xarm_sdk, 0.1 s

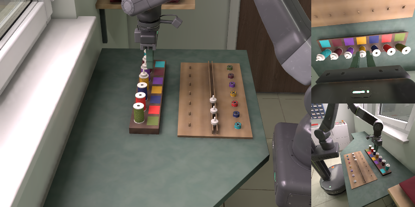R 562 -298 132, 0 0 -100, -11 99 0, 19. Camera 308 893 813, 16 -81 -57, -98 -18 -2
arm.set_servo_cartesian([562.2, -298.4, 132.1, 179.9, 0.3, -173.6])
arm.set_gripper_position(146)

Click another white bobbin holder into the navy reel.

arm.set_servo_cartesian([509.2, -290.8, 131.0, 179.8, 0.1, -173.6])
